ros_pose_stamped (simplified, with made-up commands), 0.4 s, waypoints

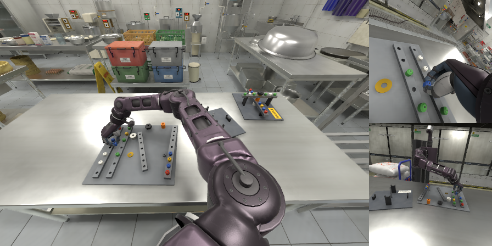R 583 -146 52, 2 5 -100, 32 95 5, 9, tips 13 29 104, 20 50 105, 5 51 105, -8 34 50, -18 33 45. Base. Head -52 44. Camera 102 -67 531, 44 -57 -70, -79 -61 0
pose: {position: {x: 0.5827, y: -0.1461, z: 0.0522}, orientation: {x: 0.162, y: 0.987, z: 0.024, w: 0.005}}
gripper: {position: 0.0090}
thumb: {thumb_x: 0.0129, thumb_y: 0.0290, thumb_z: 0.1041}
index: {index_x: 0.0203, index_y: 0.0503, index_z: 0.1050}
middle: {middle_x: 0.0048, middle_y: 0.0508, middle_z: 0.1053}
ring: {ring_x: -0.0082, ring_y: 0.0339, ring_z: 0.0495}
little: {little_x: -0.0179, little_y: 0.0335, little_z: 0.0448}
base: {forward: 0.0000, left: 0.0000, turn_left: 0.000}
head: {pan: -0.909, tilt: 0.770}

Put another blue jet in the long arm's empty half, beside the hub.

pose: {position: {x: 0.5140, y: -0.2169, z: 0.0558}, orientation: {x: 0.162, y: 0.987, z: 0.024, w: 0.003}}
gripper: {position: 0.0000}
thumb: {thumb_x: 0.0148, thumb_y: 0.0510, thumb_z: 0.0951}
index: {index_x: 0.0179, index_y: 0.0393, index_z: 0.1010}
middle: {middle_x: 0.0049, middle_y: 0.0388, middle_z: 0.1003}
ring: {ring_x: -0.0082, ring_y: 0.0349, ring_z: 0.0475}
little: {little_x: -0.0175, little_y: 0.0336, little_z: 0.0443}
base: {forward: 0.0001, left: 0.0000, turn_left: 0.001}
